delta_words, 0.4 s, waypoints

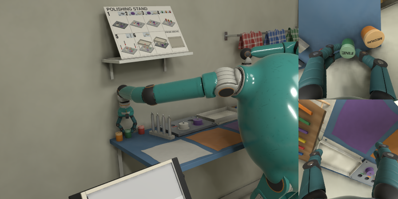R 561 377 1726, 0 100 -1, -39 -1 -92, 126, tips 0 -75 146, 12 74 147, -12 74 147. L -162 513 1591, -1 99 15, -99 1 -13, 30, tips 0 24 145, 12 -24 147, -12 -23 146. Base. Camera 558, -2 21 98, 100 7 0

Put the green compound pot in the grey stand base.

R right 0 L right 6 up 50 away 5 ccw 1 close 15t500492498i500507499m500506498 B500500500
